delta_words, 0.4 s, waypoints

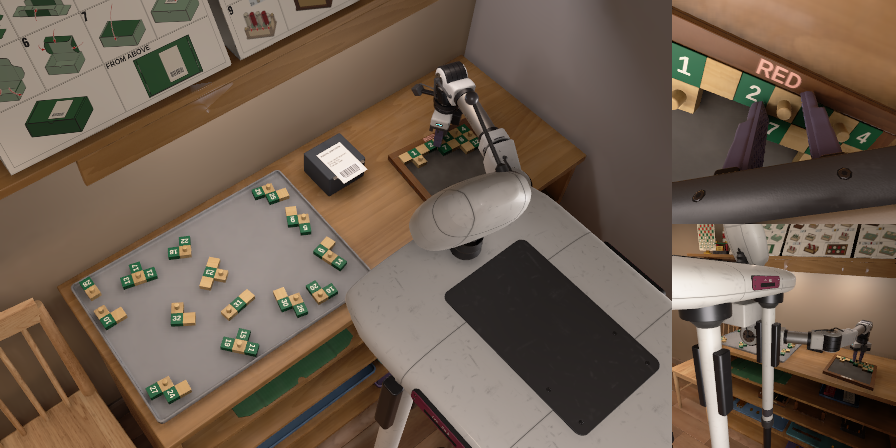R 320 1557 1378, 0 100 0, 34 0 94, 30. Base. Camera 1593, 2 82 57, 100 -3 0

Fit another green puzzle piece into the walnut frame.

R left 16 up 30 near 12 ccw 4 B500500500
